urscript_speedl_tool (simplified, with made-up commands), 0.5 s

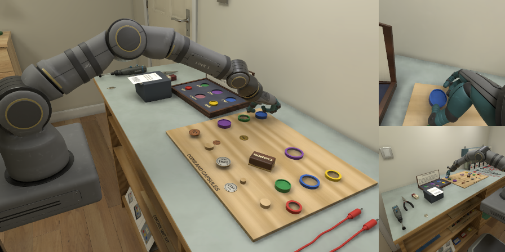R 239 432 836, 1 91 42, 100 0 -3, 28, tips 13 11 91, 13 66 91, 5 36 62. Base. Camera 456, 0 50 87, 100 0 0

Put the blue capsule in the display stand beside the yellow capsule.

speedl(in_tool([-0.003, -0.001, 0.004, 0.00, 0.00, 0.00]), a=5)
rq_move(173)
set_thumb([0.000, 0.000, -0.001])
set_index([0.000, 0.000, 0.000])
set_middle([0.000, 0.000, 0.004])
set_base([0.000, 0.000, 0.000])
